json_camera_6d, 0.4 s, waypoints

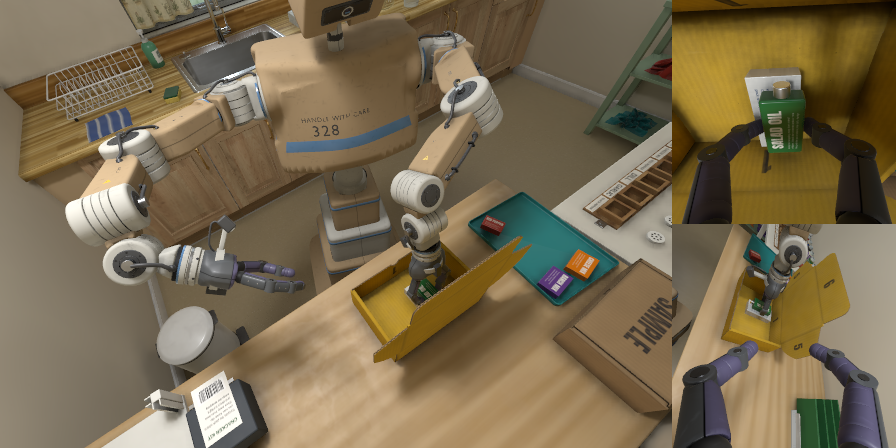R -78 96 524, 91 19 36, 34 13 -93, 56, tips 0 -37 146, 0 36 147. L 229 169 734, 24 73 64, 84 -48 23, 37, tips 0 27 146, 0 -27 146. Base. Camera 1609, -12 -59 -80
{"right": {"position": [-0.078, 0.096, 0.524], "rotation": [0.224, -0.973, -0.054, 0.337, 0.129, -0.933], "gripper": 0.056, "thumb": [0.000, -0.037, 0.146], "index": [0.000, 0.036, 0.147]}, "left": {"position": [0.229, 0.169, 0.734], "rotation": [-0.479, -0.479, 0.735, 0.844, -0.483, 0.235], "gripper": 0.037, "thumb": [0.000, 0.027, 0.146], "index": [0.000, -0.027, 0.146]}, "base": [0.000, 0.000, 0.000]}

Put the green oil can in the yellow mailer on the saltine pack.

{"right": {"position": [-0.078, 0.096, 0.524], "rotation": [0.224, -0.973, -0.054, 0.337, 0.129, -0.932], "gripper": 0.056, "thumb": [0.000, -0.037, 0.146], "index": [0.000, 0.036, 0.147]}, "left": {"position": [0.229, 0.169, 0.733], "rotation": [-0.479, -0.479, 0.735, 0.844, -0.483, 0.235], "gripper": 0.049, "thumb": [0.000, 0.034, 0.146], "index": [0.000, -0.034, 0.146]}, "base": [0.000, 0.000, 0.000]}
